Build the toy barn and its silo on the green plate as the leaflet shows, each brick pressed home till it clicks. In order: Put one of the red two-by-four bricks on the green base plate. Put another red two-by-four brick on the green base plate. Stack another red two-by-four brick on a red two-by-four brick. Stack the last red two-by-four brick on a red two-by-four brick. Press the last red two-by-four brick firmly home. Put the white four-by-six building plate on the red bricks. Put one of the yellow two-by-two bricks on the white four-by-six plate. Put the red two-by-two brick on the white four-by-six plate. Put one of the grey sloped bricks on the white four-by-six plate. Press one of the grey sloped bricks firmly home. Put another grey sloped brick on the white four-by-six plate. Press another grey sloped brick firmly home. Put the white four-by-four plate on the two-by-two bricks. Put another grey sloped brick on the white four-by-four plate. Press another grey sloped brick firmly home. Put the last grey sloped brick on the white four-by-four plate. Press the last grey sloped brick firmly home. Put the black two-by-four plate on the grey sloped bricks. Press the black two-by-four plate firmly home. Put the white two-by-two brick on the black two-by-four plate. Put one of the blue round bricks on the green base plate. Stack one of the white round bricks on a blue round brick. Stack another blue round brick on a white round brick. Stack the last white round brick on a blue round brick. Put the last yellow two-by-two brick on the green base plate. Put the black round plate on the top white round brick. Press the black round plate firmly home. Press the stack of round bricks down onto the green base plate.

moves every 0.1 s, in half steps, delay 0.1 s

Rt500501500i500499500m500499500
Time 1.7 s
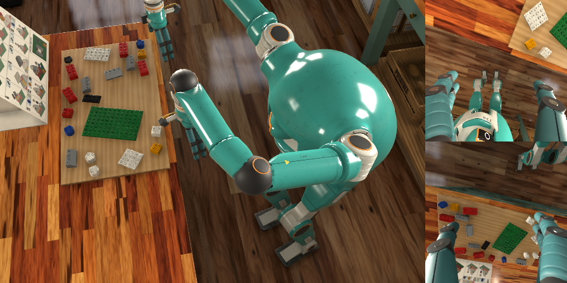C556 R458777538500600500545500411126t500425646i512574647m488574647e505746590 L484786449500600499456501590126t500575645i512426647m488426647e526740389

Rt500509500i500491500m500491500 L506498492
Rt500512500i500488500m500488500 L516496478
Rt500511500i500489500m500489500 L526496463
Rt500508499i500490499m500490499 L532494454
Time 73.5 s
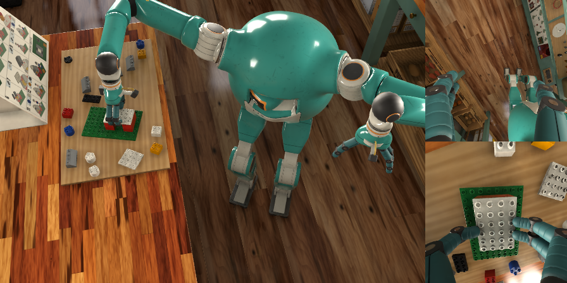C556 R421823497498599490490490401049t500467628i512533631m488533630e430769578 L606781424500600500404500529126t500575645i512426647m488426647e670758442

R499524498522500495500
R499524498528500495500t500501503
R500524500528500495500t500503502i500498502m500498502
R501522502520500496500t500506500i500497502m500497502
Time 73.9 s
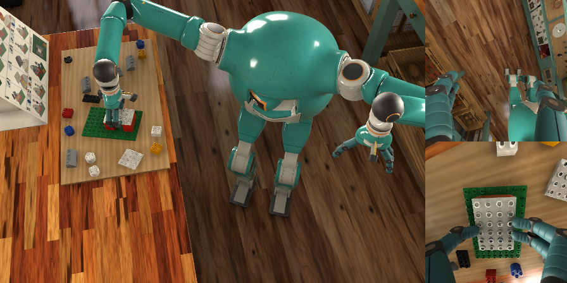C556 R421823497500600502490502401049t500465629i512532629m488532629e427766571 L606781424500600500404500529126t500575645i512426647m488426647e670758442

R501522504506500498500
R500522506485500500500
R500522508470500503500
R500522506475500501500
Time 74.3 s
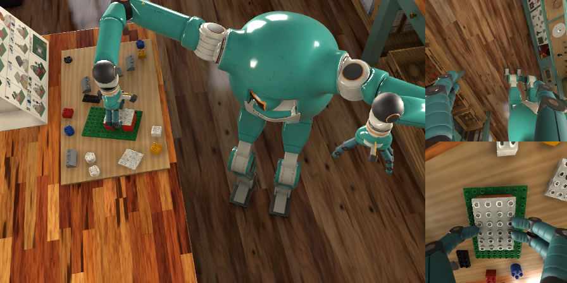C556 R421824497500600500490500401049t500465628i512532630m488532630e427765570 L606782424500600500404500529126t500575645i512426647m488426647e670758442

R501522502493500498500
R499522498514500498500t500503503i500496500m500496500
R499522498526500496500i500497500m500497500
R500522500522500497500t500503502i500498501m500498501
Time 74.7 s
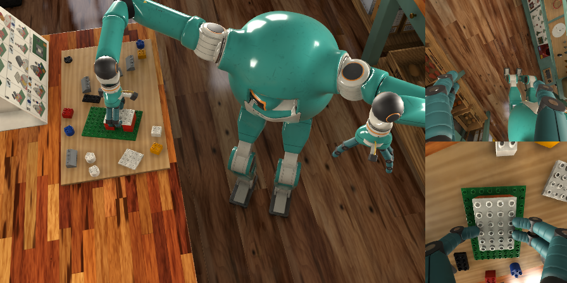C556 R421824497500600499490499400049t500465629i512532630m488532630e428767574 L606781424500600500404500529126t500575645i512426647m488426647e670758442

Rt500505500i500498501m500498501
Rt500507500i500498502m500498502
Rt500507499
R499520504t500505500i500498502
R499510504t500502500i500499501m500499501
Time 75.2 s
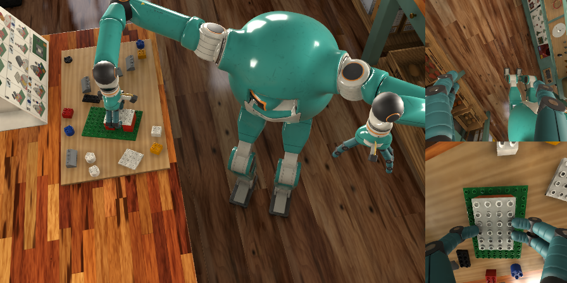C556 R421824497500600504490504401049t500465630i512531629m488531629e426765569 L606781424500600500404500529126t500575645i512426647m488426647e670758442

R499498504t500499500i500500501m500500501
R501480504t500498502i500502503m500502503
R501462502t500496504i500503505m500503505e501490496
R500460500502500499500t500498504i500503505m500503505
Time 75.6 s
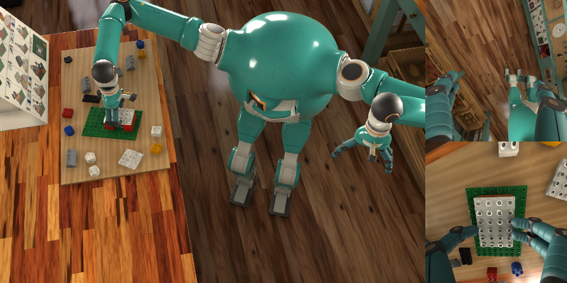C556 R421821497501600505490506401052t500463631i512532631m488532631e426766569 L606781424500600500404500529126t500575645i512426647m488426647e670758442

R500472500i500502504m500502504
R500484500t500501501i500502502m500502502
hold
R500500500t500501500
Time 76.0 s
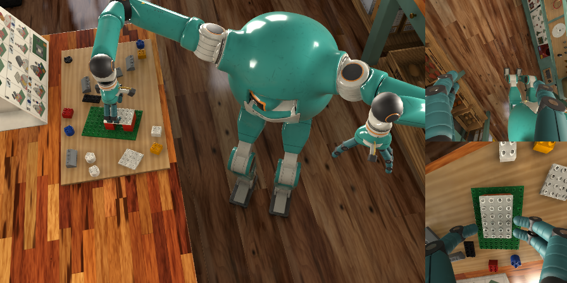C556 R421816497501600506490506401056t500462635i512535635m488535635e426764568 L606781424500600500404500529126t500575645i512426647m488426647e669758442

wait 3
Rt500498502i500502502m500502502
Rt500489507i500510507m500510507
Rt500477511i500524511m500524511
Rt500469509i500528510m500528510
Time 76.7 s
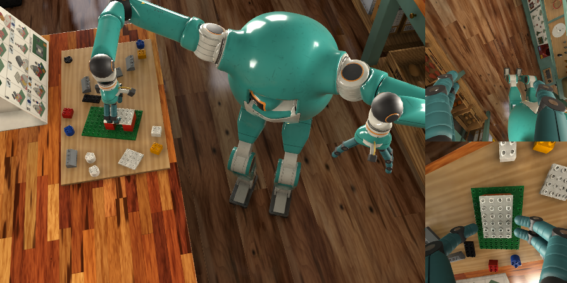C556 R421816497501600506490506401063t500460638i512539638m488539638e426764568 L606781424500600500404500529126t500575645i512426647m488426647e669758442

Rt500474504i500523505m500523505
Ri500512501m500512501
Rt500494499i500508499m500508499
hold
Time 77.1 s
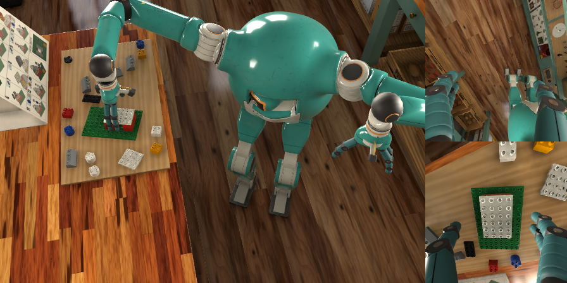C556 R421816497501600506490506401123t500428646i512568648m488568648e426764568 L606781424500600500404500529126t500575645i512426647m488426647e669758442

hold
R502498499
R503496497t500504500i500496500m500496500
R506496494500502500500t500512500i500488500m500488500
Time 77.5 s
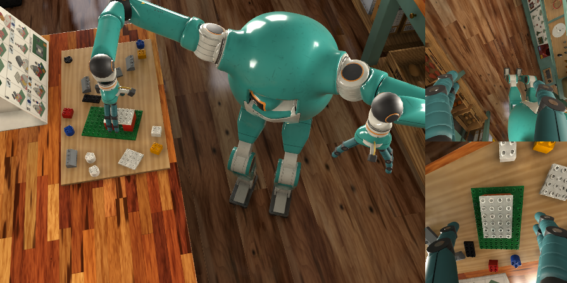C556 R421815497501600506490506401126t500425646i512574647m488574647e426764568 L606781424500600500404500529126t500575645i512426647m488426647e669758442

R510496491498504501500
R515496487498504501500t500510499i500490499m500490499
R519496481498506501500t500507499i500490499m500489499
R526498477498508501500t500506500i500489500m500489500
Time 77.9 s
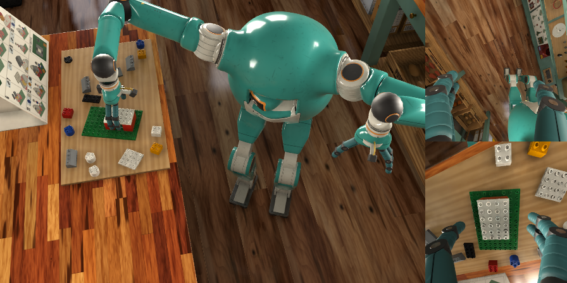C556 R423814495501600505488505401107t500437646i512562647m488562647e426764567 L606781424500600500404500529126t500575645i512426647m488426647e669758442

R532498473497508499500t500505500i500488500m500488500
R535498470496510499500t500506500i500487500m500487500
R537498465496512501500t500507500i500488500m500488500
R539498465496512501500t500508500i500488500m500488500
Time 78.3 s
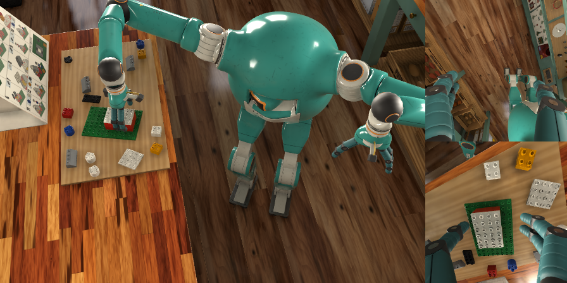C556 R429814490501600503482503402086t500445646i512548647m488547646e424763563 L606781424500600500404500529126t500575645i512426647m488426647e669758442

R541498464496512501500t500509500i500488500m500488500
R541500464496512501500t500509500i500489500m500490500
R539502465496510501500t500509500i500495500m500495500
R538502467496510499500t500509500i500496500m500497500
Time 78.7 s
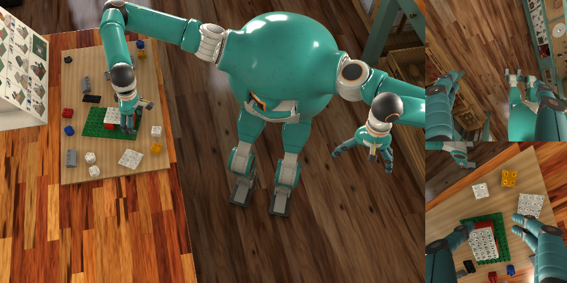C556 R438814482500600501473500404062t500455646i512534647m488533647e423761555 L606781424500600500404500529126t500575645i512426647m488426647e669758442

R536502468496510499500t500512500i500498500m500498500
R531504471496510501500t500506499i500494499m500494499
R530504474496508501500t500502500i500499500m500499500
R526506477498508501500t500505499i500497499m500496499
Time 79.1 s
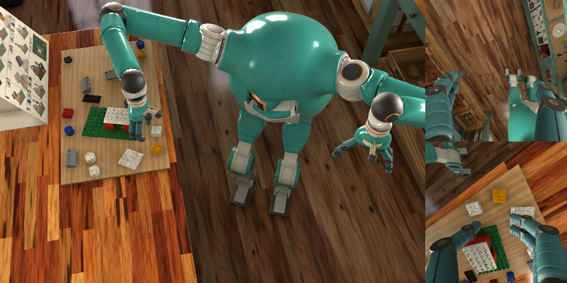C556 R446814475499600498466498406046t500466646i512529646m488530646e422758548 L606781424500600500404500529126t500575645i512426647m488426647e669758442

R521506481498506501500t500515497i500491498m500491498
R516508484498504501500t500502500i500499500m500499500
R515508487498504501500i500504501m500504501
R510510491
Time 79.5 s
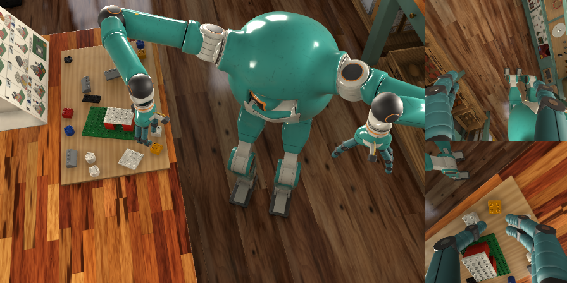C556 R450816471498600497461496408031t500475644i512523645m488523645e422757542 L606781424500600500404500529126t500575645i512426647m488426647e669758442

R505510494500502500500
R501510497
R502510499
R502510499
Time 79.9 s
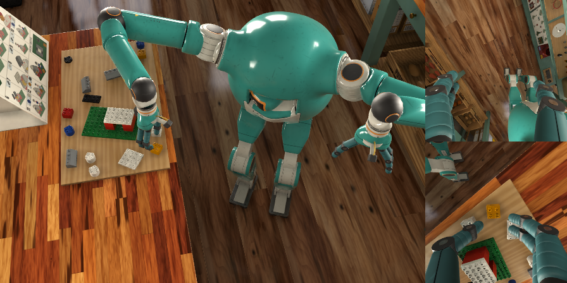C556 R452818469498600496460496409043t500469645i512529646m488529646e422756540 L606781424500600500404500529126t500575645i512426647m488426647e669758442

R500508500
hold
R500502500
R500502500
